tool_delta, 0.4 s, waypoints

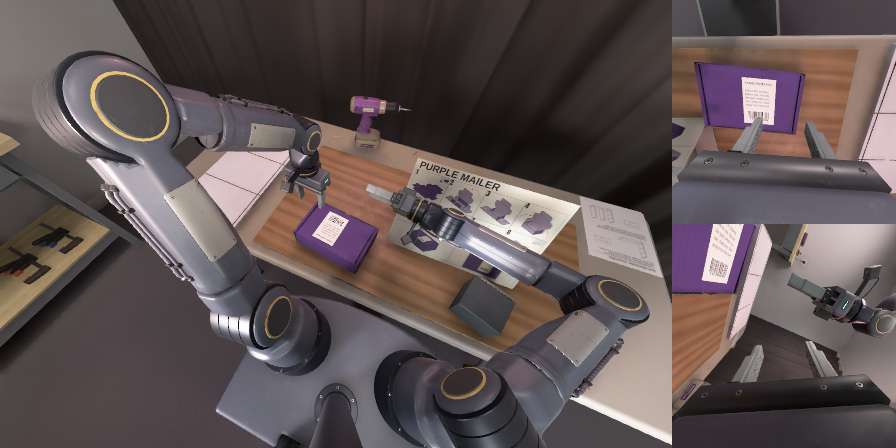R 105 528 438, -86 0 50, -25 -87 -43, 60. L -73 550 427, 1 100 0, -87 1 50, 60. Base. Camera 762, 0 85 53, 100 0 0

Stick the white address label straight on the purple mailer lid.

R500499500500500500500 L511512485500501500500 B500500500
